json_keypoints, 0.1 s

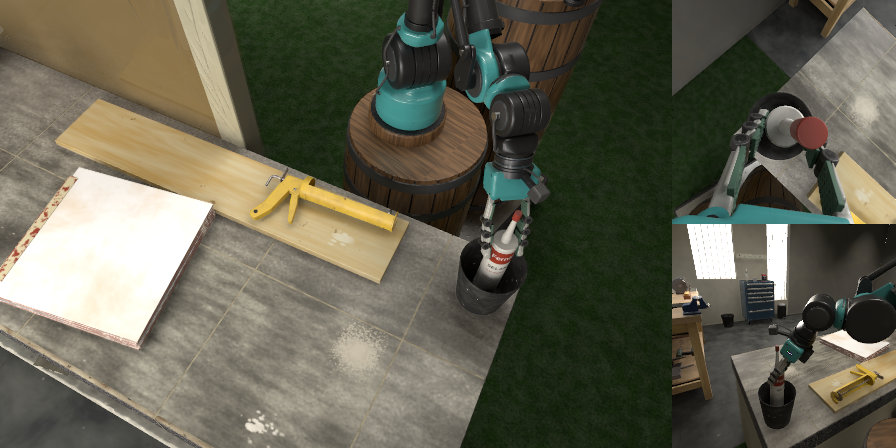R 488 391 195, 30 34 -89, 75 -66 0, 47. Camera 1102 529 1074, -41 -38 -83, -68 73 1
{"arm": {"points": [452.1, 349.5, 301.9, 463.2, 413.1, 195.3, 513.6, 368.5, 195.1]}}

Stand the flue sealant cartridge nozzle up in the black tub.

{"arm": {"points": [451.8, 349.3, 300.9, 451.1, 423.1, 194.3, 524.8, 357.9, 194.1]}}
